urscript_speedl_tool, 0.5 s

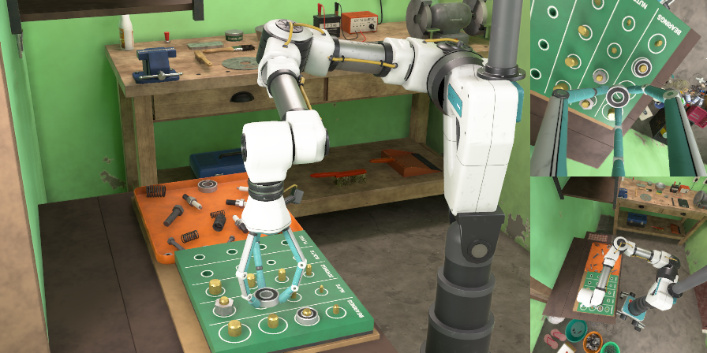R 0 728 1083, 1 100 0, 31 0 -95, 40, tips 0 -28 198, 22 13 199, -24 13 199. Base. Camera 825, 0 41 91, 100 1 0

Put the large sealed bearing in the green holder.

speedl(in_tool([0.003, 0.016, 0.008, 0.00, 0.00, 0.01]), a=5)
rq_move(217)
set_thumb([0.000, 0.000, 0.000])
set_index([0.000, 0.000, 0.000])
set_middle([0.000, 0.000, 0.000])
set_base([0.000, 0.000, 0.000])
